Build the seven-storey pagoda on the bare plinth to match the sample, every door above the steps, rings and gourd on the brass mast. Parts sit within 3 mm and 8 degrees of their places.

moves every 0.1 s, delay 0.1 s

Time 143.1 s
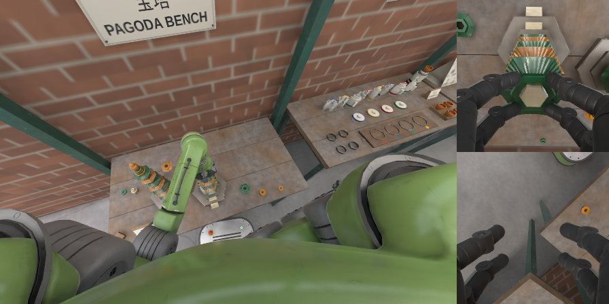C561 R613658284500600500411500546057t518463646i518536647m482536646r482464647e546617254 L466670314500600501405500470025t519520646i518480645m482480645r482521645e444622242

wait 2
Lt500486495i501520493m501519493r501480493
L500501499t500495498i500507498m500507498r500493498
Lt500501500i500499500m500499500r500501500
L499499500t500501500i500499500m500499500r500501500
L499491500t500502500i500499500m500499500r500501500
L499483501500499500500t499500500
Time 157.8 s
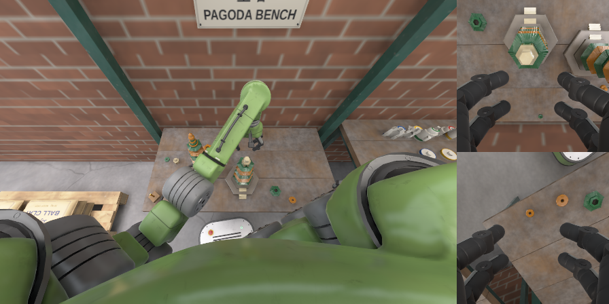C561 R613659284500600500411499546057t518463646i518536647m482536646r482464647e546617253 L512636334500600500400500504050t519533647i518467647m482467647r482533647e470596273

B550531481
B554532479
B556533479
B556534479
B553533480
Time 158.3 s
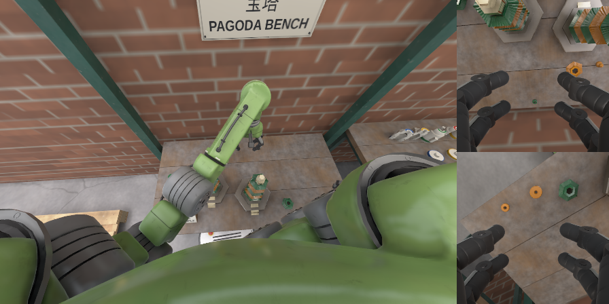C561 R613658284500600500411500546057t518463646i518536647m482536646r482464647e548617252 L513637333500600500400500504050t519533647i518467647m482467647r482533647e471595271

B549530481
B543526483
B536522486
B528517489
B518511493
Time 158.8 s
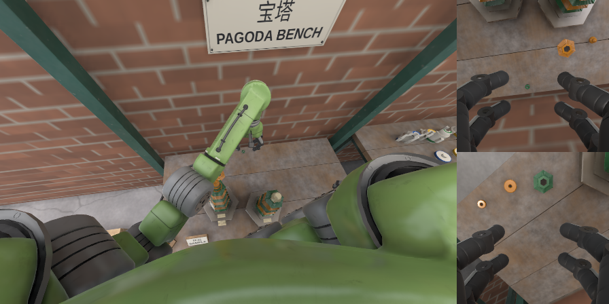C561 R613658284500600500411500546057t518463646i518536647m482536646r482464647e547617252 L513637333501600499400501504050t519533647i518467647m482467647r482533647e471595272

hold
hold
hold
hold
hold
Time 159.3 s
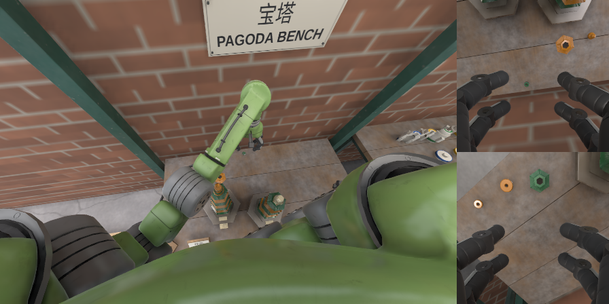C561 R613658284500600500411500546057t518463646i518536647m482536646r482464647e545617255 L513636334500600500400500504050t519533647i518467647m482467647r482533647e469595275

hold
hold
hold
hold
L492504497501502500500
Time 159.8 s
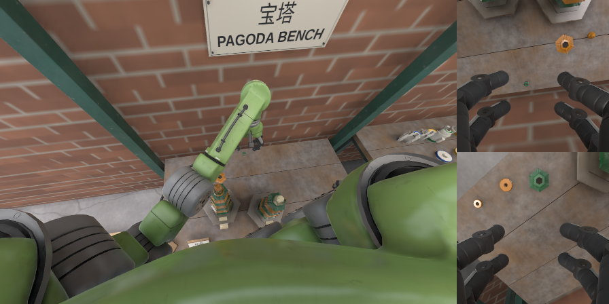C561 R613658284500600500411500546057t518463646i518536647m482536646r482464647e546617254 L513637333500600499400500504050t519533647i518467647m482467647r482533647e469595274

L481509496503505500500
L469515495506510499500
L459520494508514499500
L453528494511518498500
L451535496513521497500
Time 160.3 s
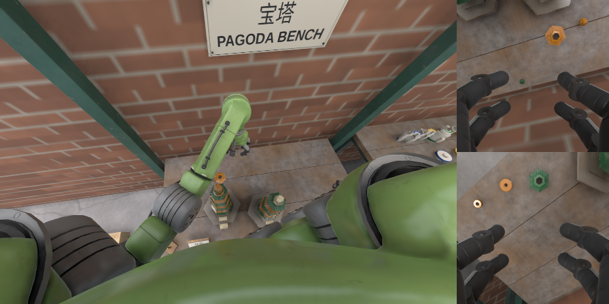C561 R613658284500600500411500546057t518463646i518536647m482536646r482464647e546617254 L499644332503600509402501521050t519533647i518467647m482467647r482533647e461605266

L454542498514521496500
L460547499514520495500
L469553500513518494500
L477557499512516493500
L484560498512513493500
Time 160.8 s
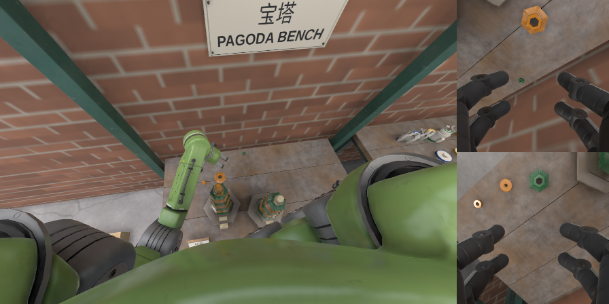C561 R613658284500600500411500546057t518463646i518536647m482536646r482464647e546617254 L478669331520594528416501554050t519533647i518467647m482467647r482533647e445628245

L490562497511510493500
L495563495510508494500
L498562494508506494500
L501557493507504495500
L502551494505503496500
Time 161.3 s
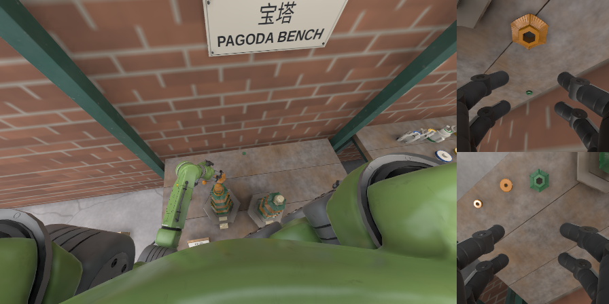C561 R613658284500600500411500546057t518463646i518536647m482536646r482464647e546617254 L474701329536585538426501568050t519533647i518467647m482467647r482533647e442638230

L502540494504502497500
L502528496
L502515498
hold
hold
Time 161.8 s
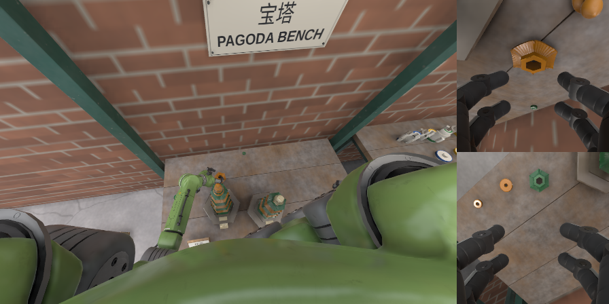C561 R613658284500600500411500546057t518463646i518536647m482536646r482464647e546617254 L475717327540582541428500570050t519533647i518467647m482467647r482533647e442641229

hold
hold
hold
L500500501
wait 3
L506507507
L513514514
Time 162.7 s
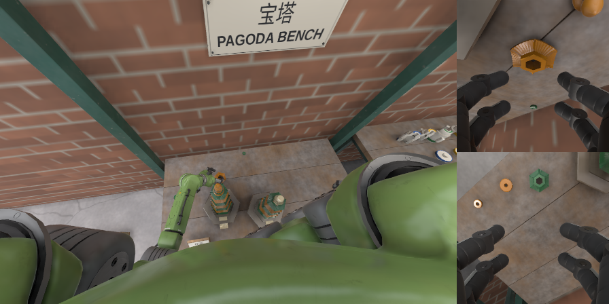C561 R613658284500600500411500546057t518463646i518536647m482536646r482464647e546617254 L476717327540582541428500570050t519533647i518467647m482467647r482533647e442641229

L516522517500501499500
L515526516t500497500i500503500m500503500r500497500
L510525510t500495500i500505500m500505500r500495500
L503519503t500495500i500505500m500505500r500495500
L500511499t500495500i500505500m500505500r500495500
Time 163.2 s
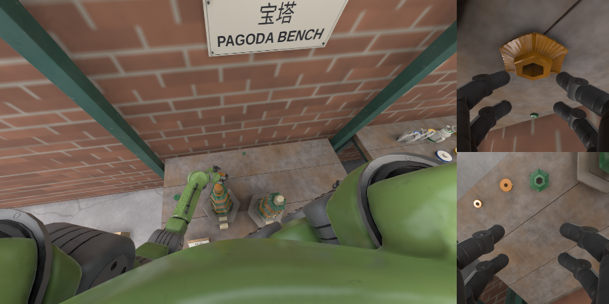C561 R613658284500600500411500546057t518463646i518536647m482536646r482464647e546617254 L483728335541582541429501570046t519530647i518469647m482469647r482531647e444642241

Lt500495500i500505500m500505500r500495500
Lm500505500r500495500
Li500505500m500503500
Lt500494498i500508498m500506498r500494498
Lt500487496i500518495m500515495r500485495
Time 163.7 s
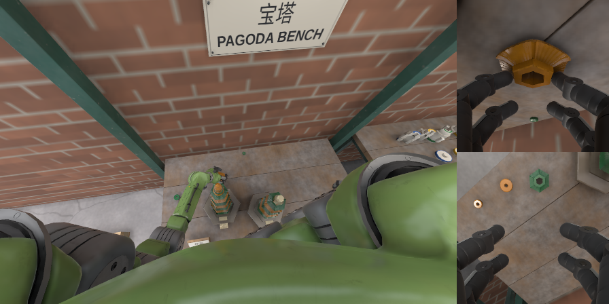C561 R613658284500600500411500546057t518463646i518536647m482536646r482464647e546617254 L483730335541582541429501570040t519527647i518471647m482476647r482524647e444643243

Lt500482493i500526491m500522491r500478491
Lt500484495i500524493m500516494r500484494
Lt500486496i500520495m500506499r500495499
Lt500489497i500515496m500497502r500504502
L499502498t500493498i500510498m500492503r500508503
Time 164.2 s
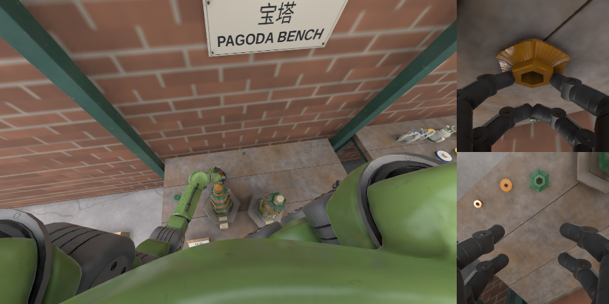C561 R613658284500600500411500546057t518463646i518536647m482536646r482464647e546617254 L483730335541582541429501570035t519524646i518474646m482493641r482507641e444643243

L499496498t500495499i500507499m500491503r500509503
L498488499t500496499i500506499m500491503r500508503
L492483505501496500500i500505499m500494502r500506502
L483483511501491500500t500496499m500496501
L471488518500483500500i500506499m500499500
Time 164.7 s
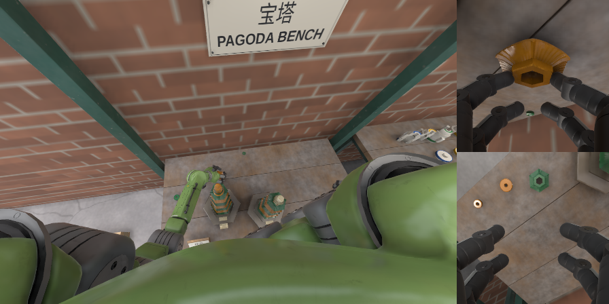C561 R613658284500600500411500546057t518463646i518536647m482536646r482464647e546617254 L480725336539582543426500567036t519525646i518473646m482482645r482518645e444642241

L461493525500476500500t500495499r500499500
L456500523500473500500t500494498i500509498m500503499r500497499
L457505518500475500500t500493498i500510498m500504499r500496499
L467511510500482500500
L479514505500489500500m500501500r500499500
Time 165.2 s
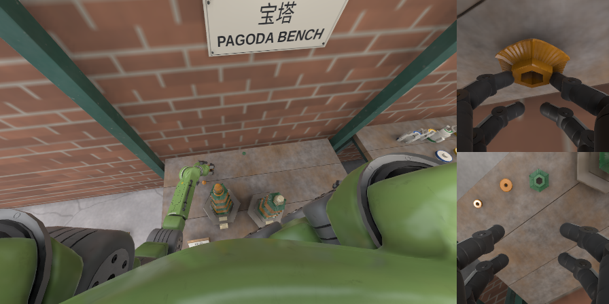C561 R613658284500600500411500546057t518463646i518536647m482536646r482464647e546617254 L459723347520581554405501532036t519524646i518473647m482484644r482516645e443642242

L489516501t500495499i500508499m500498501r500502501
L496514500500498501500t500496499i500506499m500497501r500503501
L499509499t500497499i500505499m500496501r500504501
L500503500t500497499i500504499
Lt500499500i500501500m500501500r500499500
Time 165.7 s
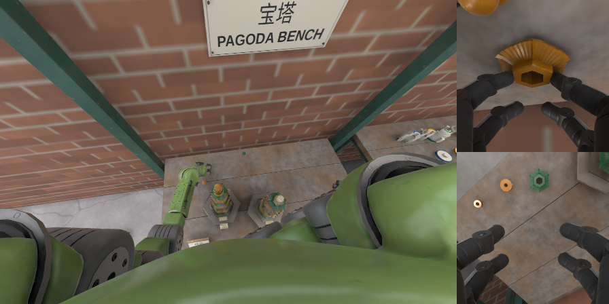C561 R613658284500600500411500546057t518463646i518536647m482536646r482464647e546617254 L455729348516582556403501525036t519525647i518473647m482482645r482518645e443642245

Lt500501500i500499500
Li500498500m500501500r500499500
Lt500502500i500498500m500499500r500501500
Lt500502500i500497500m500497500r500503500
Lt500506500i500494500m500492500r500508500
Lt500508500i500489500m500486501r500514501
Li500489500m500487501r500513501
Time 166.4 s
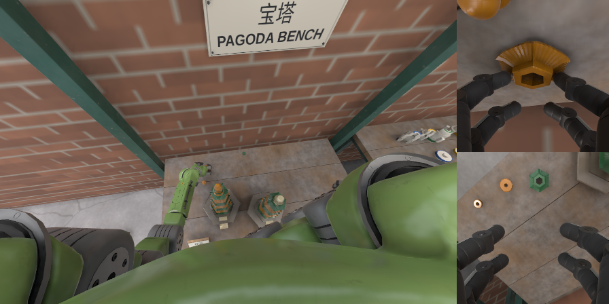C561 R613658284500600500411500546057t518463646i518536647m482536646r482464647e546617254 L455730348515582555403501525047t519531647i518468647m482478645r482522645e443642246

Lt500502500i500496500m500491501
Li500502500
Li500505500m500498500r500502500
hold
Lm500499500
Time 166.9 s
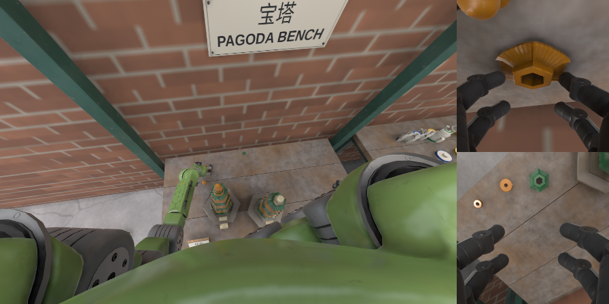C561 R613658284500600500411500546057t518463646i518536647m482536646r482464647e546617254 L455730348515582556403501525054t519534647i518464647m482467646r482533646e443642246

hold
hold
L500490500
L501480500498499500500
L501480499488494502500
L501485498476488504500
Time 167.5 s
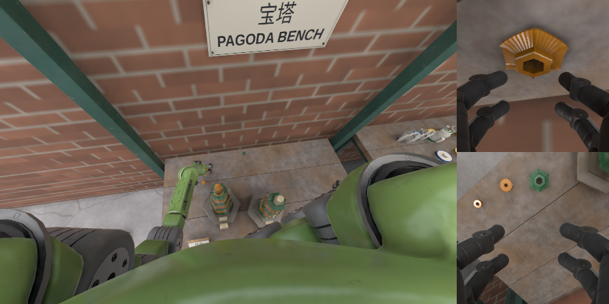C561 R613658284500600500411500546057t518463646i518536647m482536646r482464647e546617254 L456725348514584553403502524053t519534647i518465647m482466646r482534646e443642244

L500488499472482504500
L499490499471477502500t500497500i500503500m500503500r500498500
L499490498472474500500t500495500i500505500m500505500r500495500
L498489497475474498500t500495500i500505500
L499493497484483498500t500495500i500505500m500505500r500495500
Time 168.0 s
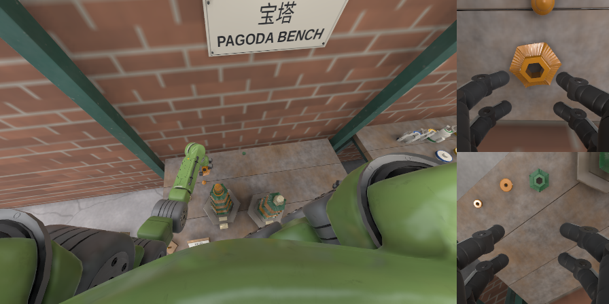C561 R613658284500600500411500546057t518463646i518536647m482536646r482464647e546617254 L455719345500600510401501484046t519531647i518468647m482469647r482531646e446635264

L499497499t500495500i500505500m500505500r500495500
Lt500496499i500505499m500505499r500495499
Lt500491498i500513497m500513497r500487497
L500502500t499500500i500501500m500501500r500499500
L500510500t500502501
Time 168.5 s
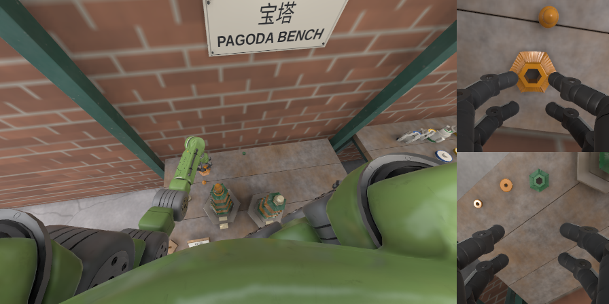C561 R613658284500600500411500546057t518463646i518536647m482536646r482464647e546617254 L455718345500600500403501474026t519521646i518479645m482480645r482520645e447631272

L500519500500499500500
L500526500
L500529500t500497500i500502500m500502500r500498500
L500525499t500495500i500508500m500508500r500492500
L500517499t500495500i500510500m500510500r500490500
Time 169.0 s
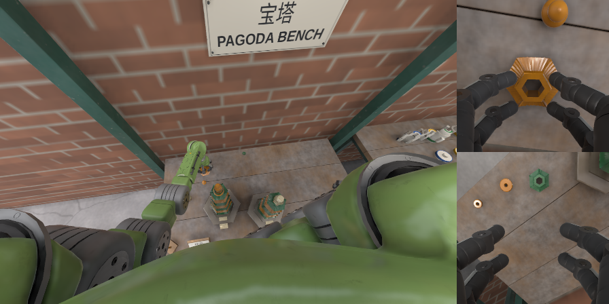C561 R613658284500600500411500546057t518463646i518536647m482536646r482464647e546617254 L455730345500600500404500474031t518523647i518476646m482477646r482523646e447632277

L500508500t500495500i500505500m500504500r500496500
L500504499t500499500i500501500r500499500
Lt500491497i500512496m500512496r500487496
Lt500484493i500522490m500522490r500477490
L499504498t500479490i500529486m500529486r500470486
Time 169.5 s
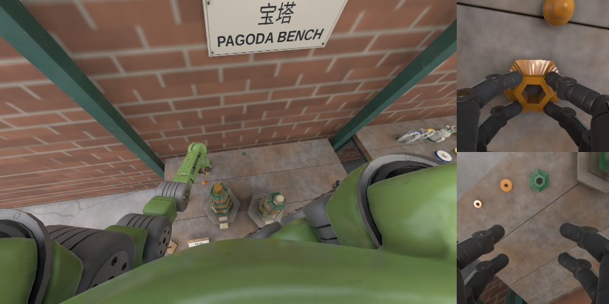C561 R613658284500600500411500546057t518463646i518536647m482536646r482464647e546617254 L455732346500600501404500474022t519519647i518481646m482482646r482520646e447631279

hold
Lm500527487
Lt499481492r500472488
L500502498
L500494498
L500483498
L500466499500501500500
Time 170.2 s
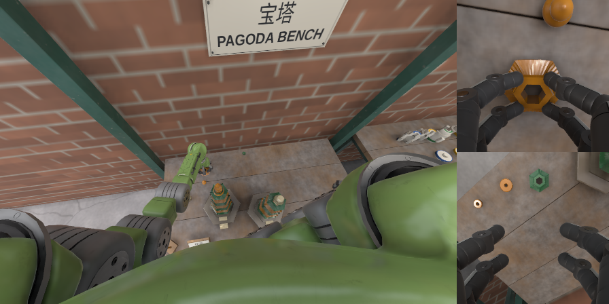C561 R613658284500600500411500546057t518463646i518536647m482536646r482464647e546617254 L455731345500600500404500474020t519518646i518482646m482483646r482518646e447632277

L501455495499503500500e498502479
L502446491499505500500e499501476
L503442487500507500500
L505440484500508500500
L507440482499508500500
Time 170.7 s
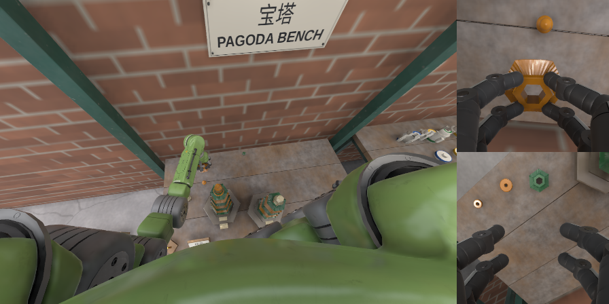C561 R613659284500600500411500546057t518463646i518536647m482536646r482464647e546617254 L456707342500600501402501480020t519518646i518482646m482483646r482518646e446633266

L511440483498508500500
L513441484498509500500
L517441487499509500500
L522443489499509500500
L530446493498509500500
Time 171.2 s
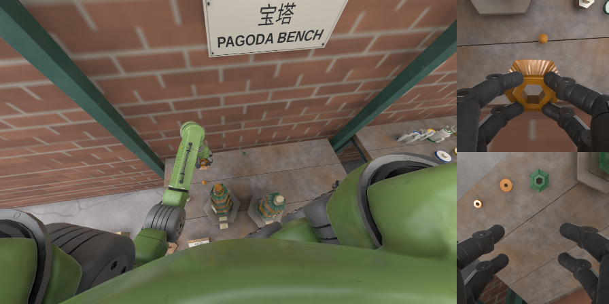C561 R613659284500600500411500546057t518463646i518536647m482536646r482464647e546617254 L462675333500600501400500495020t519518646i518482646m482483646r482518646e447625258

L537450496498508500500
L545456498499508500500
L551463498499507500500
L556472496499506500500
L558479493500506499500
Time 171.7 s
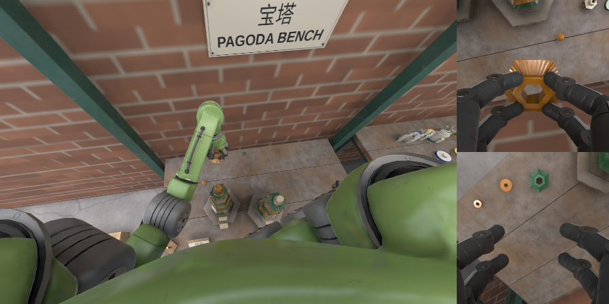C561 R613659284500600500411500546057t518463646i518536647m482536646r482464647e546617254 L483650331500600500401500510020t519518646i518482646m482483646r482518646e454611263

L555485490500505499500
L549489488500504499500
L538493488500503499500
L526497489
L513499494
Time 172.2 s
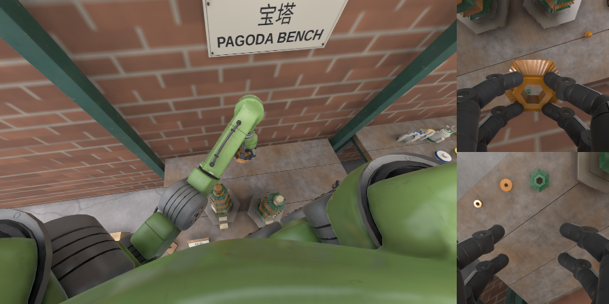C561 R613659284500600500411500546057t518463646i518536647m482536646r482464647e545617254 L510643326499600500402499518020t519518646i518482646m482483646r482518646e465602267

hold
hold
hold
hold
L499500499
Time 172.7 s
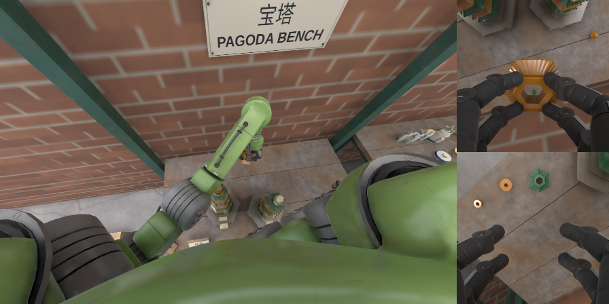C561 R613659284500600500411500546057t518463646i518536647m482536646r482464647e546617254 L514642324500600500402500519020t519518646i518482646m482483646r482518646e467602267

hold
L498500499
hold
L499500499
hold
B499500500
B493499500
B480496500
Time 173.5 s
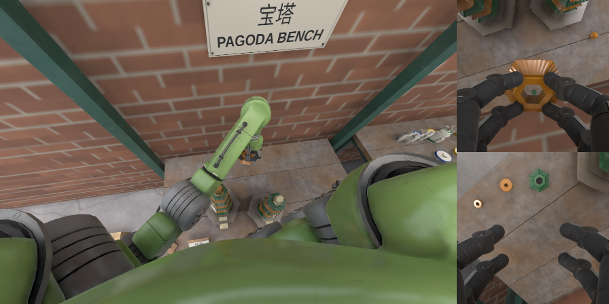C561 R613659284500600500411500546057t518463646i518536647m482536646r482464647e546617254 L513642324500600500402500519020t519518646i518482646m482483646r482518646e467602267

B466494500
B455492500
B447491499
B443490499
B444491500
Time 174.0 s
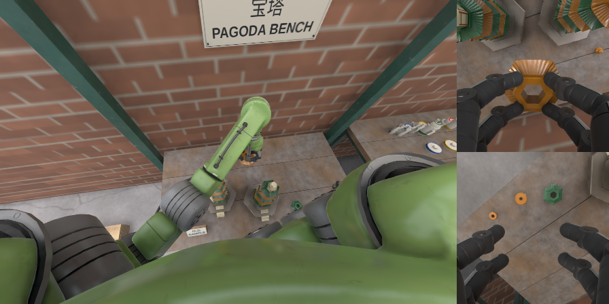C561 R613659284500600500411500546057t518463646i518536647m482536646r482464647e546617253 L513642324500600500402500519020t519518646i518482646m482483646r482518646e467602266

B449491500
B458493500
B470495500
B483497500
hold
